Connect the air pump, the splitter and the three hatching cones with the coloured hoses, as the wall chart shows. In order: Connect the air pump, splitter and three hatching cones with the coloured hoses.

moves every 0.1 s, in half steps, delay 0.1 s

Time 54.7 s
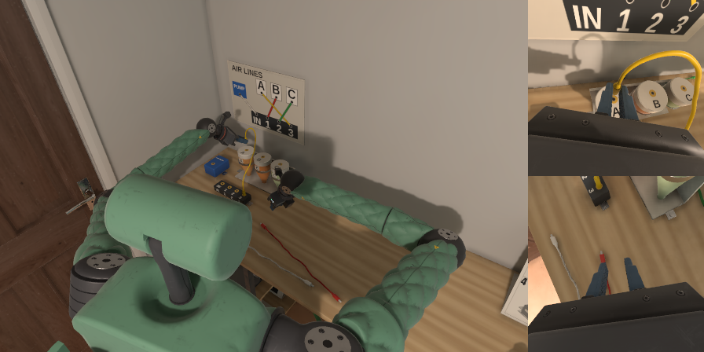C538 R497745517471587541581500558031e607696410 L465725608569559541550500414013e352706483

L499514493
L500510496
L502508496
L500512496
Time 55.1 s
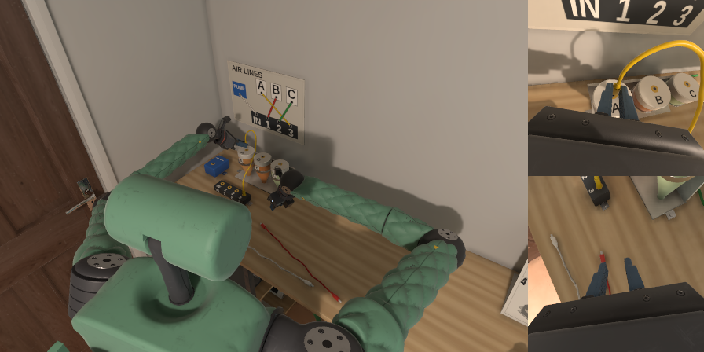C538 R496745517471587541581500558031e607696410 L465729607570559541550500414013e351708482

L499512497
L499512497
L500516496
L502520496
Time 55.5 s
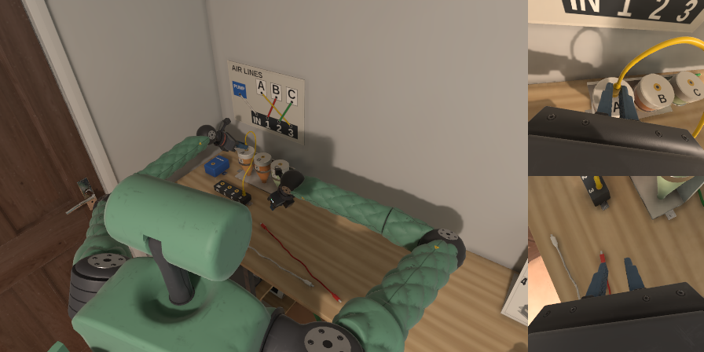C538 R497745517471587541581500558031e607696410 L465731607570558541550500414013e351709481

hold
hold
hold
L502508496
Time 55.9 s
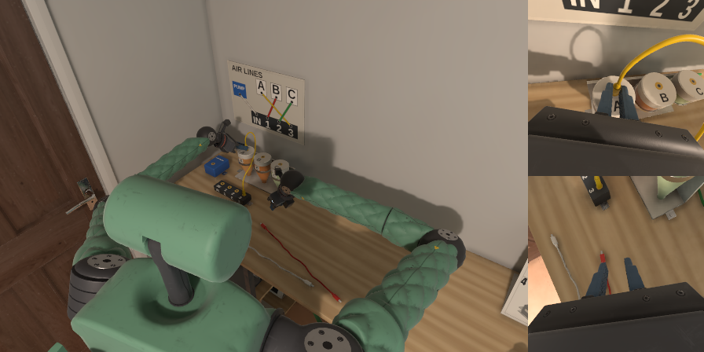C538 R497745517471587541581500558031e607697410 L465733607570558541550500414013e351710481

hold
hold
L500500496
L500496496
hold
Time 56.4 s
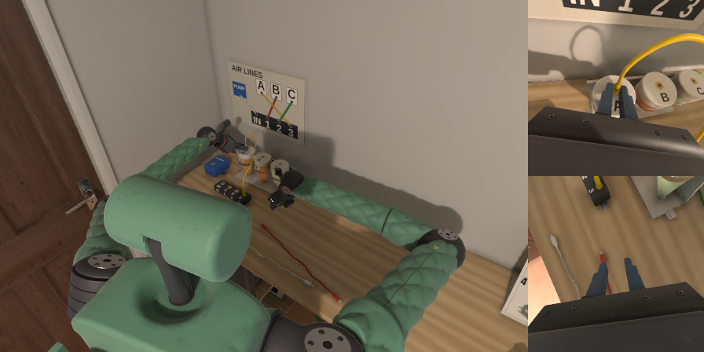C538 R497745517471587541581500558031e607697410 L465733607570558541550500414013e351710481

L500494496499500502510
hold
hold
hold
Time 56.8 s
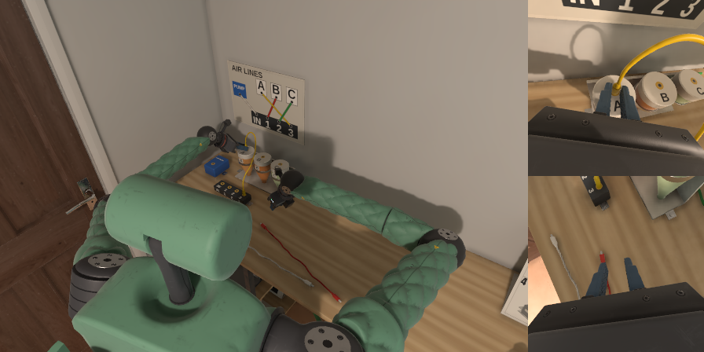C538 R497745517471587541581500558031e607696410 L465733607570559541550500414023e351710482

L500494496500500500508
hold
R502498496 L499494497
R504496488 L492486494
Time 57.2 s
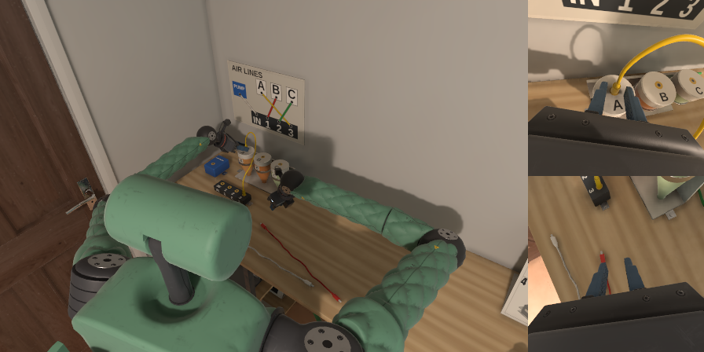C538 R497745517471587541581500558031e607696410 L465733606570559540550500414031e351709481

R508496477498500499500 L484470487
R514494457495498497500 L467444476
R518494440489498492500 L454422462
R523494422479494484500 L445412450
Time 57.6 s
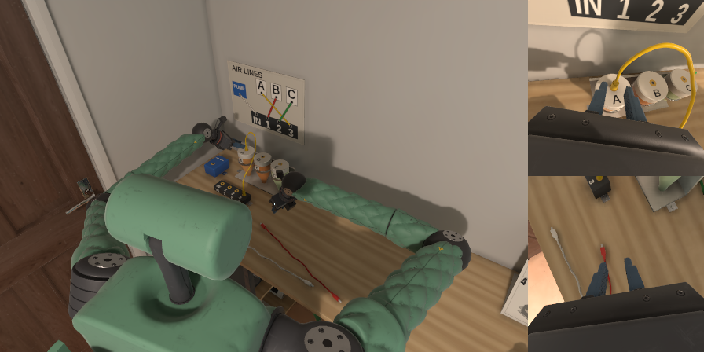C538 R499745511472588538581500559031e610696408 L459725603570559541551500414031e346707480

R526494412473492479500 L445420437498504504500
R529494416469492477500 L457454423492516516500
R527498419469492477500 L470486412487528529500
R525498432475492480500 L483512412485532537500
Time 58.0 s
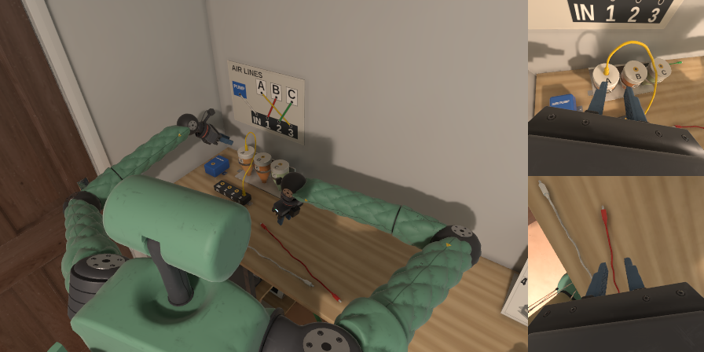C538 R504744493485597519578500563031e613689406 L449713589567566534544501410031e332699475

R521498439478494482500e496474512 L489526413484534539500
R521500443480494483500 L491532414486536540500
R519500442480494483500 L492536412489536542500
R519500442478494482500 L493538410494536542500
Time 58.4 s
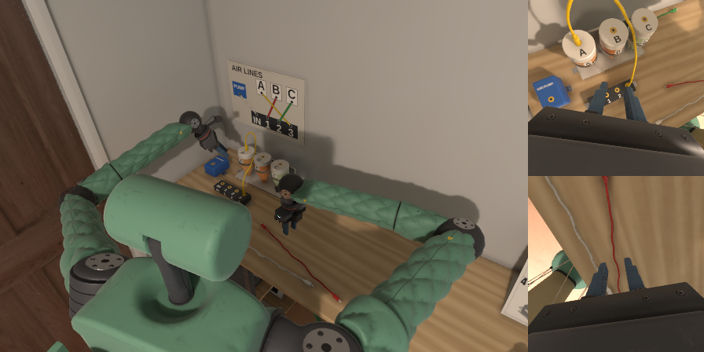C538 R509745481497600503574500567031e614683407 L446719571552585512521501402031e330694475

R519500442480494483500 L493540410495536543500
R517504446482494483500 L492540417498534542500
R519506447483496482500 L492540417500534543500
R519506447481496481500 L492540417502536544500
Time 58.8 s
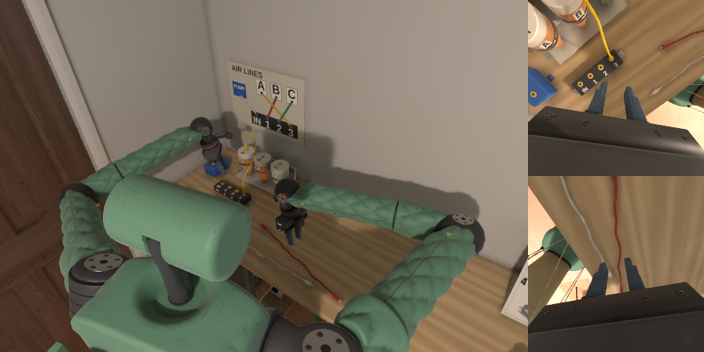C538 R512746469510599489571500570031e614680408 L444728553525597500496502400031e330691476

R518506449481494481500e490488515 L493536419505534541500
R517508450483494482500e484472521 L493538419508534540500
R516510452483494482500e481454526 L492536421510534541500
R517512455483494482500e478450529 L493536424512534541500
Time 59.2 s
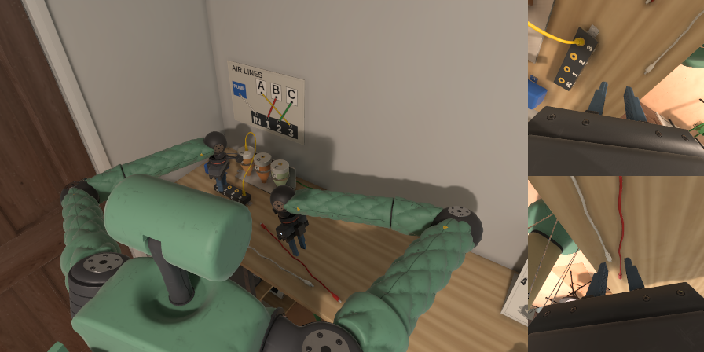C538 R516748459524594477569500573031e612676411 L442737537495600503471501404031e332690478

R515514458483494482500e471446534 L493536428516534538500
R513518462483496482500e468452535 L494540434517534536500
R514520465484496483500e466460534 L496542439518532534500
R512524468489496487500e475484525 L499548447518528530500
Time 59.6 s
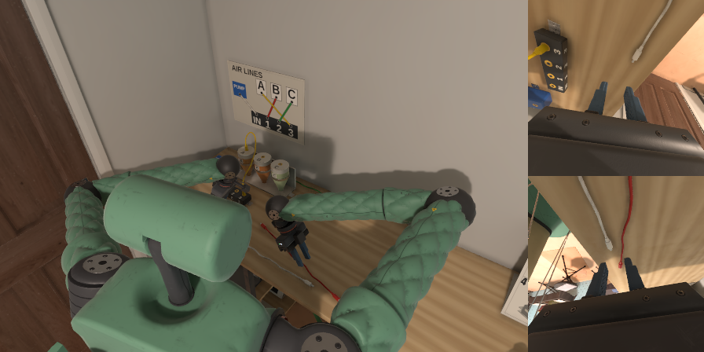C538 R519752451538586467566500575031e607664417 L441746522471594519447501415031e334691479

R511528472491498491500 L498554453516522522500
R508526477 L499548463510512512500
R507518483499500497500 L502536474
R503510490 L501524485
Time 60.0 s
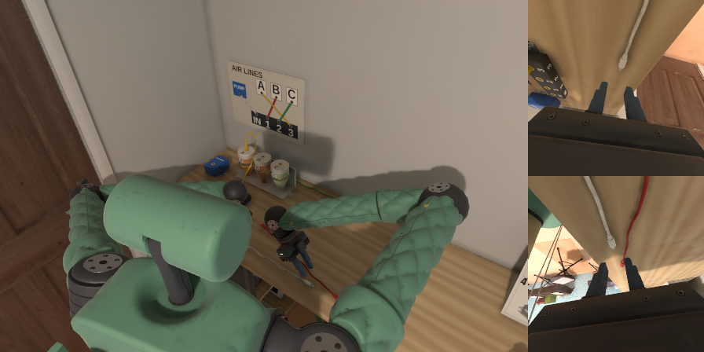C538 R522758445543582463565500576031e604663419 L440757514462587532436501423031e337695479

R501504494 L500510491500500500500
hold
hold
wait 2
L501498498
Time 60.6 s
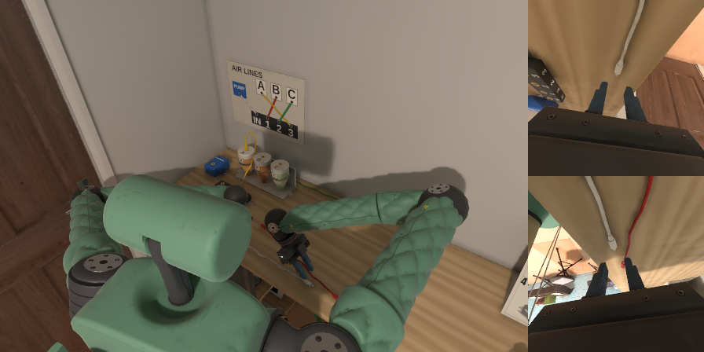C538 R522759445544582463565500576031e604664419 L440759513462587532436500423031e337696479

L503498499
L503498499
hold
hold
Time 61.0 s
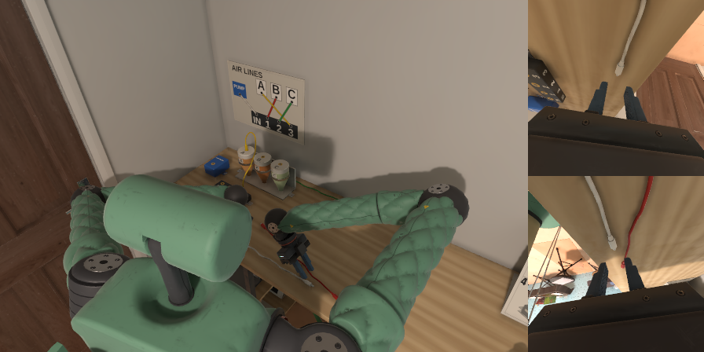C538 R522759445544582463565500576031e604664419 L440760513462587532436500423031e337697479

R499512497 L502512496
R499528497500498500500 L502528496500502500500
R501540498 L502538496
R501544498 L500542496
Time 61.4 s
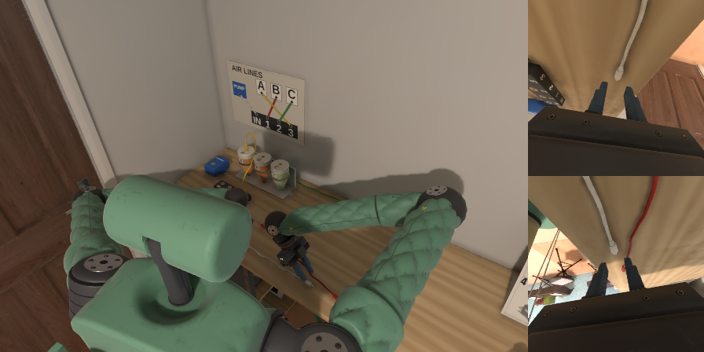C538 R522764445544582463564500577031e603666420 L441764513462587532436501423031e338698479

R499538497 L500538496
R499528497 L501526498e513506505
R500514496 L501512498e511500506
R502506496 L502504496e510506503
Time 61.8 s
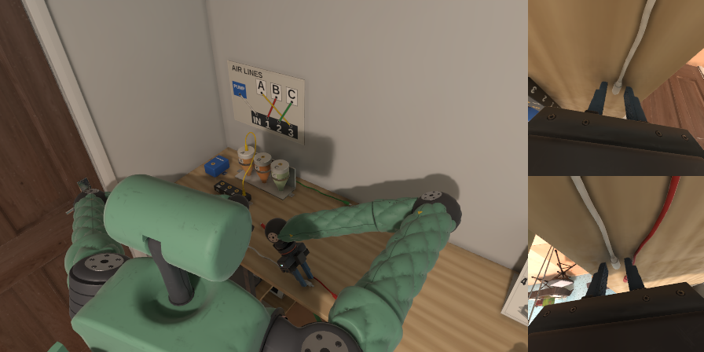C538 R522771445544582463564500577031e602671421 L441771513462587532436500423031e338700479

hold
hold
R501496498500500500470 L501496498499500502469
hold
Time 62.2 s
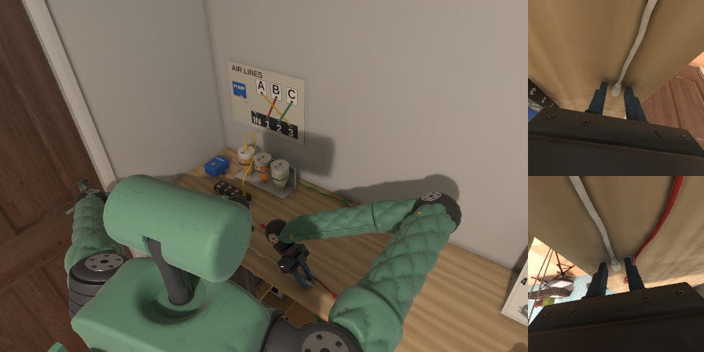C538 R522772445544582464564500577031e602672421 L441772513462587532436500423031e339701479

hold
R499498497 L499498497
hold
hold
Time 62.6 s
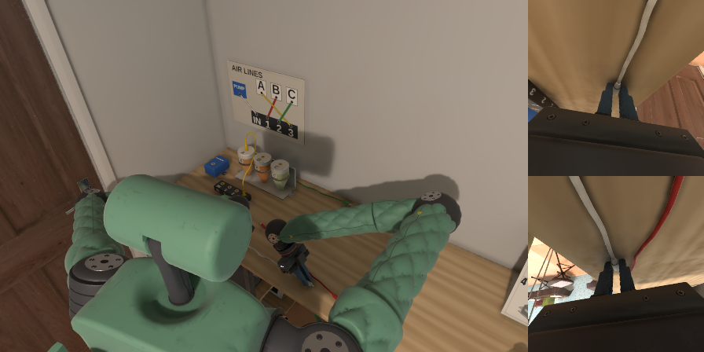C538 R522772445544582463564500577013e602672421 L441772513461587532436500423013e339701479

hold
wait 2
R501482498 L501486498
R501462498 L501474498
R499430502 L500452500
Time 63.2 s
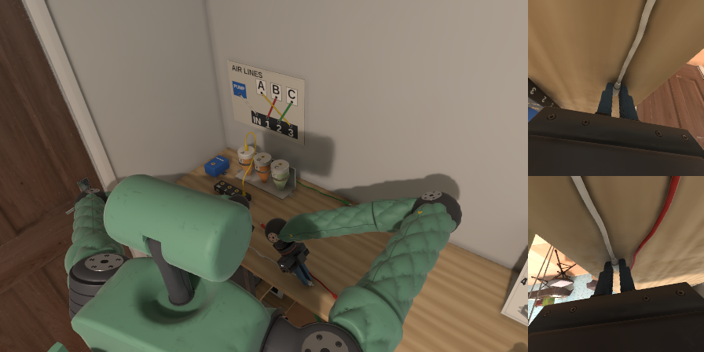C538 R522770445544582463564500577013e602671421 L441771513461587532436500423013e339700479

R494406508501500503500e505446498 L500436504499498497500
R480398525505502507500 L498430517495494493500
R465402545510506512500 L495434531490488488500
R453416563514510516500 L492442550487478482500
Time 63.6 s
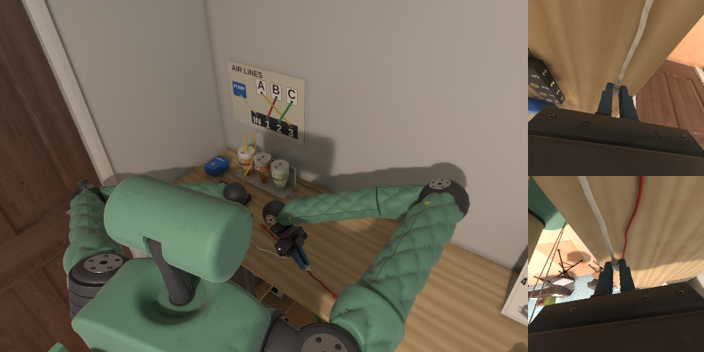C538 R518751449541585466565500576013e604660420 L440758516464589529438500421013e337696479

R445428575520512522500 L491452561484470475500
R438436583524514527500 L489456569484466471500
R434440585527514526500 L488460570486462467500
R435448583527514526500e480496517 L487464568486462466500
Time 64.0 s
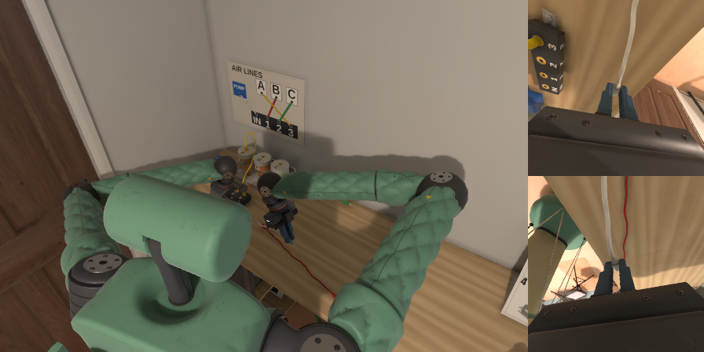C538 R506736466523594476571500570013e602655421 L438749529477597511457500410013e333692478

R436456586528516524500 L484468569489462465500
R437462589530516525500 L486472569492462464500
R437468589531516523500 L488478570495462463500
R439472590531516523500 L486482569498462465500
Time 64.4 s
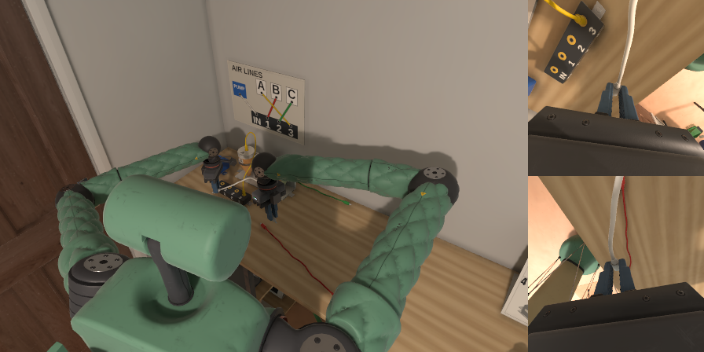C538 R492727485505600494579500561013e598654424 L434743545502600499485499401013e328691475

R440478593532514521500 L484484569501462464500
R439482594534514520500 L486484569504462463500
R439484594534516520500 L486488569506460463500
R440488593534516520500e458526528 L487492568508460464500e497516494
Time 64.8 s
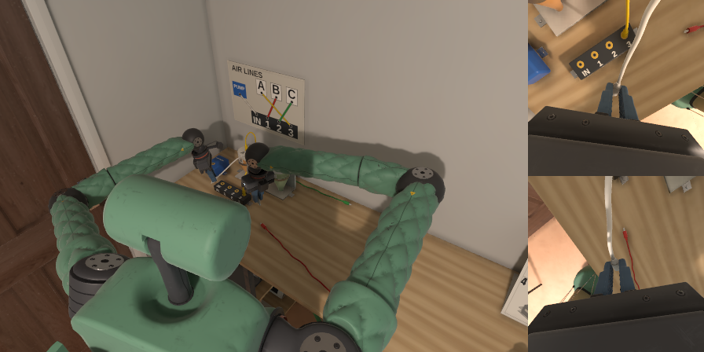C538 R478722506490598516585500552013e592657429 L431740561528596503514500401013e324693472

R441492593534516518500 L487494568512462465500e492516489
R444494593535516516500 L488494566513462466500
R446498594536516517500 L489498564516462465500
R448500595537516515500 L489498564520460467500
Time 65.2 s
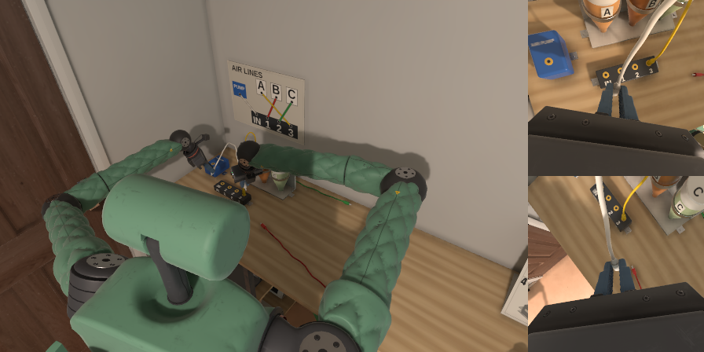C538 R466721526481590540591500542013e584661434 L428739576548585521541499409012e319695468

R449502595538516513500 L488500566521460468500
R451502592538516513500 L490504567523460469500
R457506586536516512500 L488504570526460473500
R462508584536516510500 L487506577527458476500
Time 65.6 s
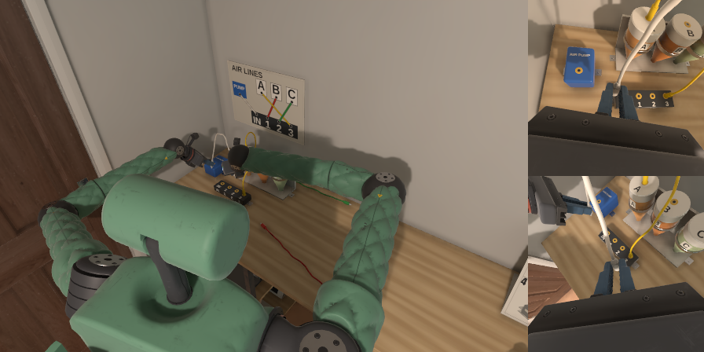C538 R455721546479574564595501531013e573669440 L425740591556568548566499425012e316699464

R466510582533516506500e425552526 L484508582525460479500
R469512581525514504500e418544527 L485512585520464488500
R472514578516512504500e413536527 L486514581513470493500
R482516560508508502500 L490516562506482497500
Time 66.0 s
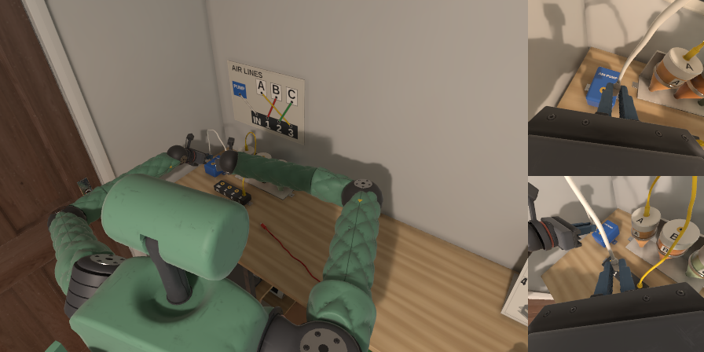C538 R448724565483560579598500521013e560678445 L420743609547553571584500445012e321706465

R488518539 L495514540504492500500
R497514519 L500510518
R501506503 L502504501501498503500
L503498495
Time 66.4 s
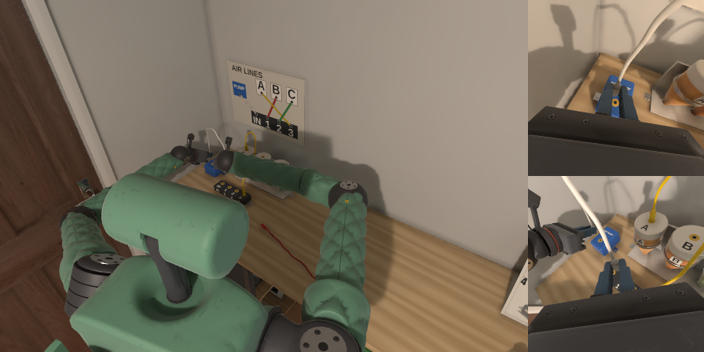C538 R445728573485558580598500518013e551681447 L419747618543551575587500450012e328710468

hold
hold
hold
hold
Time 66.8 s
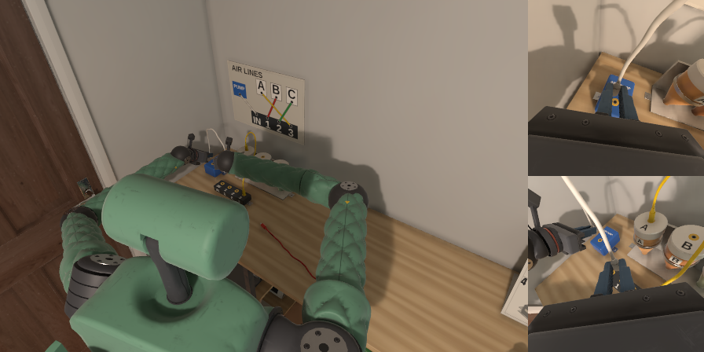C538 R445728573485558580598500518013e551681447 L419747617543551575587500450012e328710468

L506504494501500498500
L510514489
L511520488503500499500
L507518490503500499500
